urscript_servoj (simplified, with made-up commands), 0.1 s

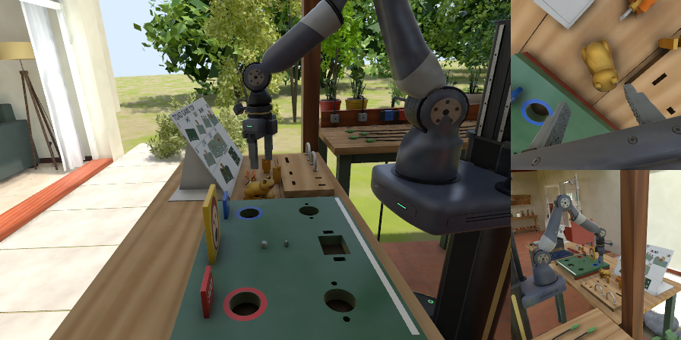R joints 15 35 92 1 54 22, 480 -109 132, 0 1 -100, -60 -80 -1, 74. Torso joints 507. Base. Camera 599 677 393, -12 -93 -34, -99 14 -5
servoj([0.2607, 0.6030, 1.6009, 0.0152, 0.9453, 0.3759])
rq_move(83)
set_torso([0.507])
set_base([0.000, 0.000, 0.0000])

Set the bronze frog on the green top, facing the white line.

servoj([0.2999, 0.6528, 1.5853, 0.0038, 0.9060, 0.2936])
